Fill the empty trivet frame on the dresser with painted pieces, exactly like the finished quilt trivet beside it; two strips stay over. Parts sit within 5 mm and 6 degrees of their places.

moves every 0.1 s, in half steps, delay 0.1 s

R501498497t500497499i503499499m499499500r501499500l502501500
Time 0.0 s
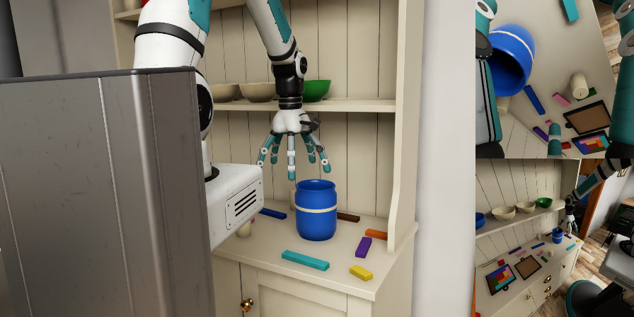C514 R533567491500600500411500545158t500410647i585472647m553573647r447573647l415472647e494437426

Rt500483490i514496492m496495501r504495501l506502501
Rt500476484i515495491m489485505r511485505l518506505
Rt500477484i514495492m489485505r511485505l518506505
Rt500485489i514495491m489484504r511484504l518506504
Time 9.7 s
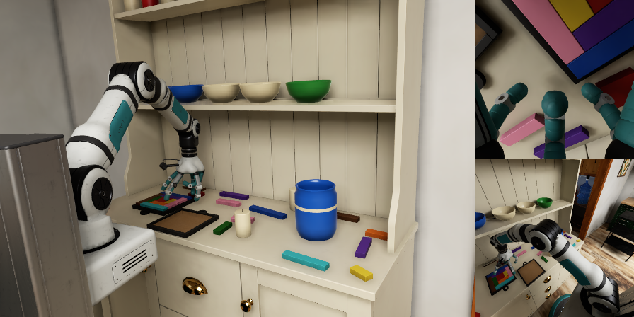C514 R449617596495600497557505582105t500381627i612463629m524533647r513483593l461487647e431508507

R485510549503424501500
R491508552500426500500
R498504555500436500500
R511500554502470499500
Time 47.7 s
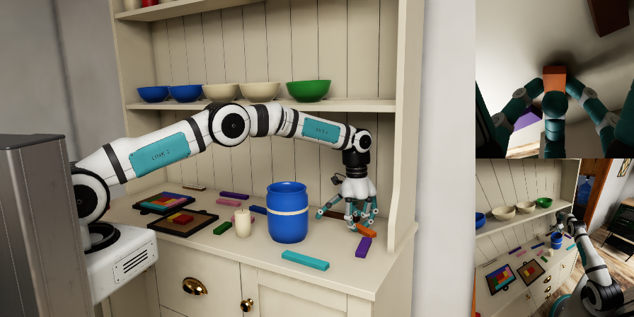C514 R583622513502600495587496452090t500381627i611463630m512515646r513483593l482494647e491535474

hold
hold
Rm505506499l493498499
hold
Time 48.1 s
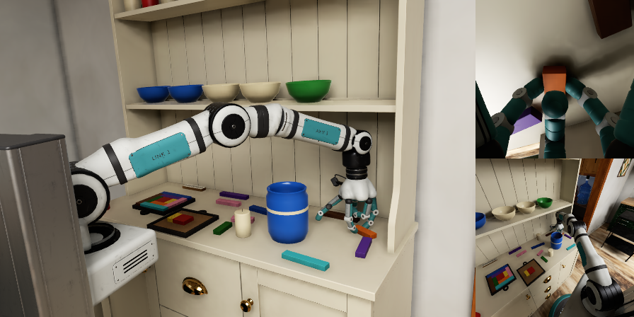C514 R583622513502600495588496452090t500381627i611463630m512515646r513483593l482494647e491535474

Rm505506499l493497499
Rm505507500l492497500
Rm506510501l490497501
Rm507511502l488497502
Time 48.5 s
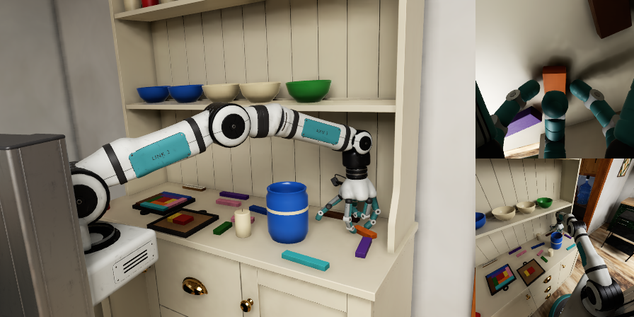C514 R583622513502600495588496452095t500381627i611463630m517521645r513483593l475491645e491535474

Rm507511502l488496502
Rm508511501l488496501
Rm507511500l488496500
Rm507510500l488496500
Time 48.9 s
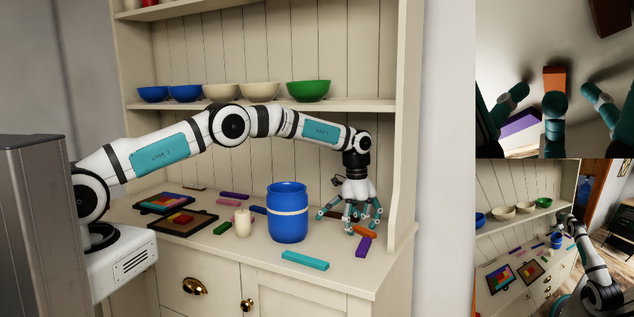C514 R583622513502600495588496452105t500381627i611463630m525533647r513483593l461487647e491535474

Rm505508500l490497500
hold
R497496499
R497486499500498500500
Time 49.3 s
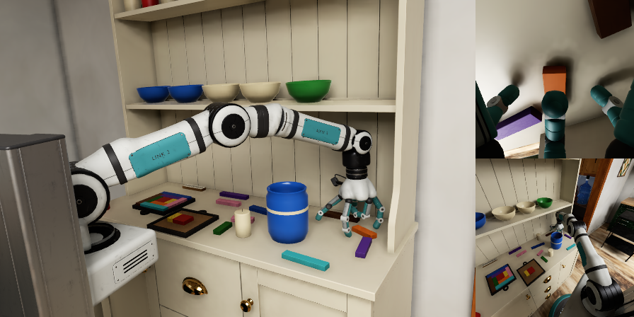C514 R583622513502600495588496452113t500381627i611463630m531544647r513483593l449484647e491535474

R497476499500494500500
R497474495500478500500
R495478491500458500500
R496484489500440500500
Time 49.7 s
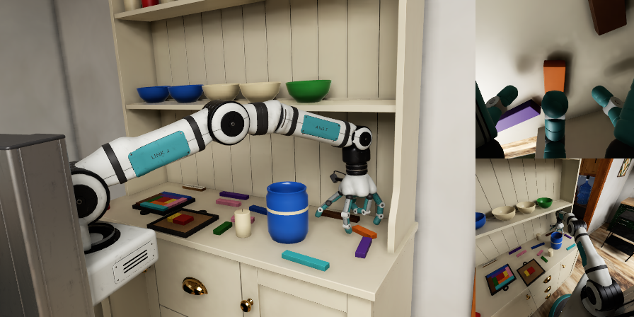C514 R583619513503600495591496458114t500381627i611463630m532544647r513483593l448483647e491533473

R496490486500428500500
R495494484500422500500
R498492485499420498500
R496492486500418500500
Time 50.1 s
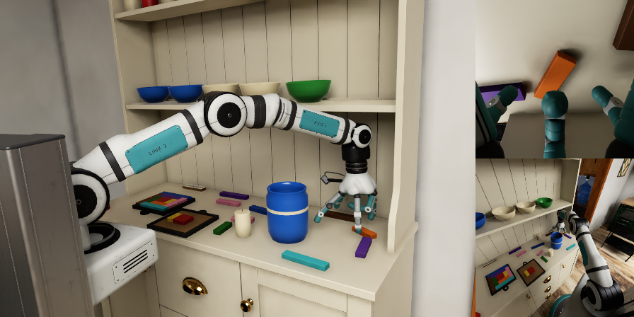C514 R582617510504600497600496507114t500381627i611463630m532544647r513483593l448483647e489528471

R496492486500418500500
R496494486500422500500
R497492488500426500500
R496494489500436500500
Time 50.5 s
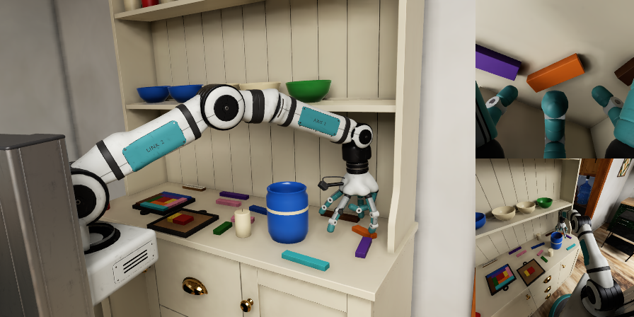C514 R582616507505600500579496562114t500381627i611463630m532544647r513483593l448483647e489524469

R497496490500448500500
R497498495500466500500
R498500497500480500500
hold
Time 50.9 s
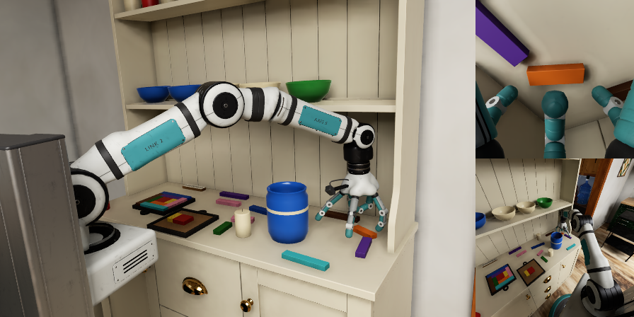C514 R582615506505600502550496587114t500381627i611463630m532544647r513483593l448483647e489523468

hold
hold
R497508499499500498500
R498518501
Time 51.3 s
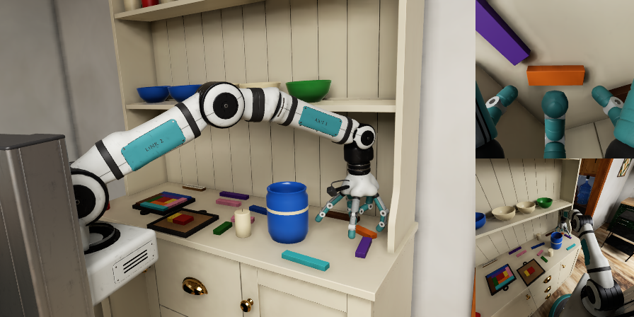C514 R582616506505600502546496589114t500381627i611463630m532544647r513483593l448483647e489523468

R497524502
R498522501
R497518499
R497510499
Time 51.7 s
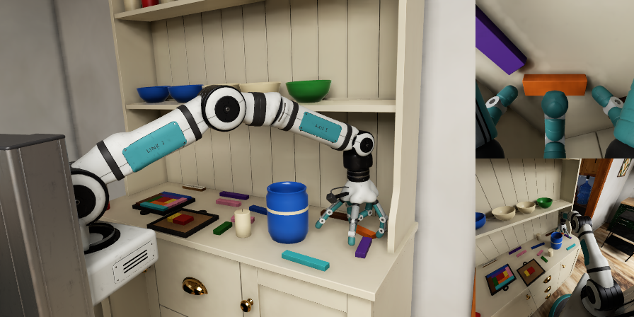C514 R582621506505600502546496589114t500381627i611463630m532544647r513483593l448483647e489525468

R497502499
hold
hold
Rm496494500l509503500
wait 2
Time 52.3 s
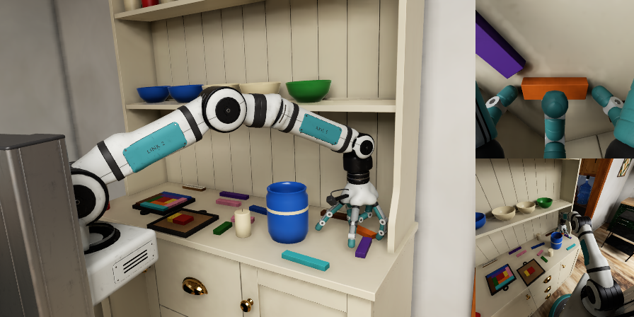C514 R582622506505600502546496589114t500381627i611463630m531544647r513483593l449484647e490525468

hold
hold
Rl501500499
Rm499498499l502500499
Rm498497499l502501498
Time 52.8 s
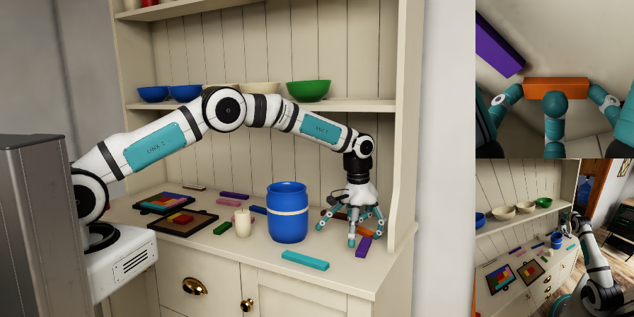C514 R582622506505600502546496589110t500381627i611463630m528539647r513483593l457486647e490525468

Rm497496498
Rl502502499
Rm496497499
Rm496498500l503503500
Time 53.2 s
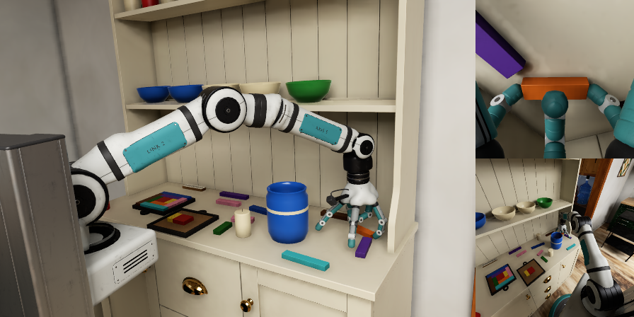C514 R582622506505600502546496589108t500381627i611463630m528537646r513483593l457486646e490525468

Rm496499501l504503501
R497490495500496500500m497499502l505503502
R493478488500492500500
R487464475500482500500
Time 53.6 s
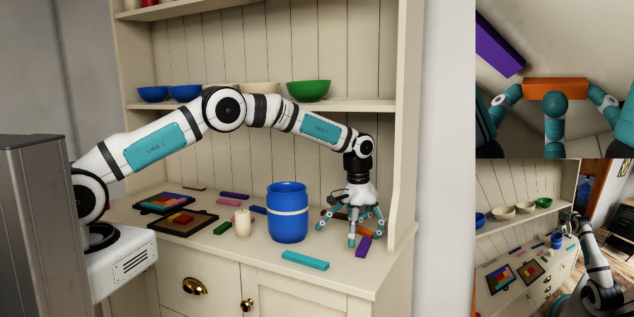C514 R582622506505600502545496589109t500381627i611463630m527539647r513483593l457486647e490525468

R478452464500474500500
R467436452500466500500
R456424447500460500500
R442414451500464500500
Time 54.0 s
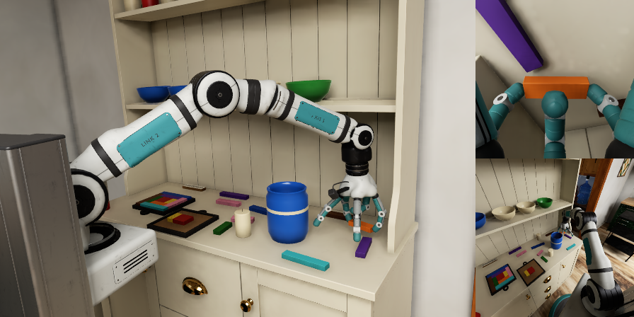C514 R578613499505600503529496596110t500381627i611463630m527539648r513483593l458487649e485514464

R432410461500472500500
R420408480498484501500
R413408499499496503500
R409412515499506503500
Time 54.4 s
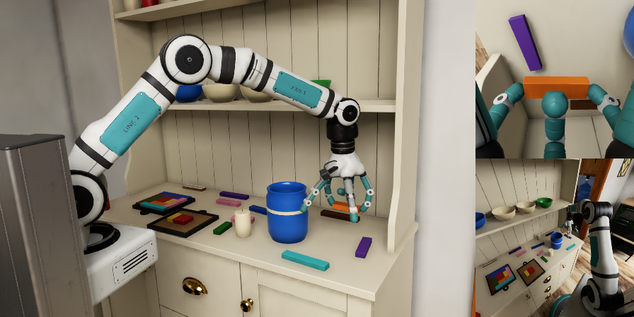C514 R565594491505600504508495600109t500381627i611463630m527539648r513483593l458487649e471496457

R406418526501512502500
R402424535500516500500
R401430541498518501500
R399436546499516503500
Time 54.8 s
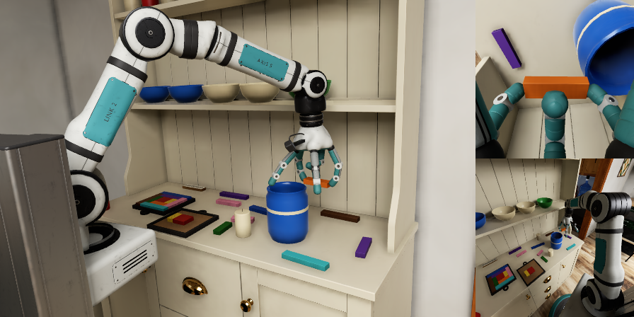C514 R545577496505600504515495599109t500381627i611463630m527539648r513483593l458487649e453483455

R400440551501512502500
R397446554501508502500
R395450558
R393456559499498503500
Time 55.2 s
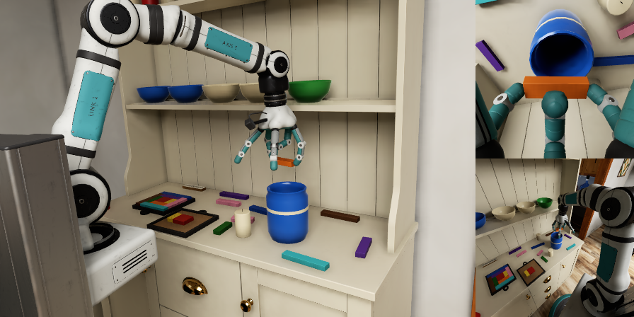C514 R524565506505600504524495597109t500381627i611463630m527539648r513483593l458487649e437477452

R394462561501494502500
R393468562501492502500
R394472564501488502500
R394476564499486503500
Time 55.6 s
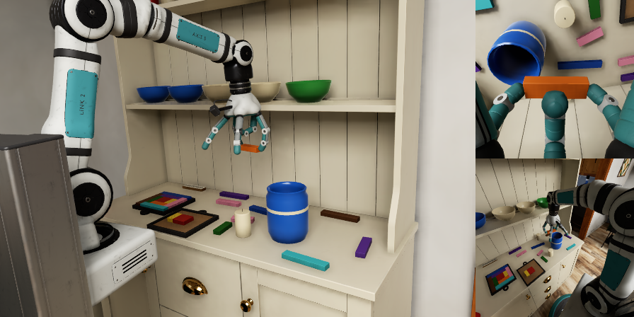C514 R502557519505600504520496598110t500381627i611463630m527539648r513483593l458487649e426474448

R396480564501486502500
R397486566501484502500
R396492567501484502500
R399508570501484502500
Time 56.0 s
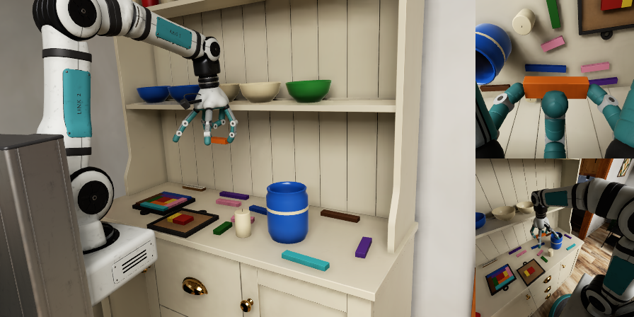C514 R479553533504600504510496599110t500381627i611463630m527539648r513483593l458487649e420473447

R404526569501486502500
R419556560501488502500
R434584549501492502500
R453606535501494502500
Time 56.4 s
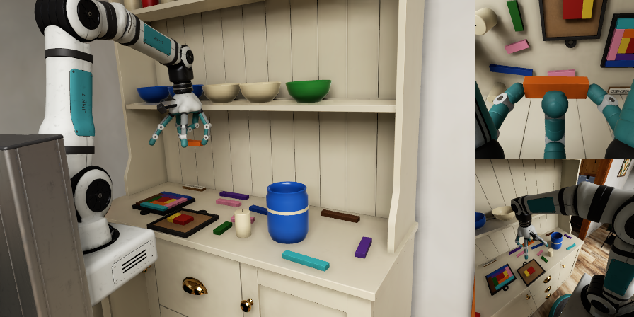C514 R459558547504600504500496600110t500381627i611463630m527539648r513483593l458487649e420474452

R468616524
R480622514
R489624509501498502500
R493622504
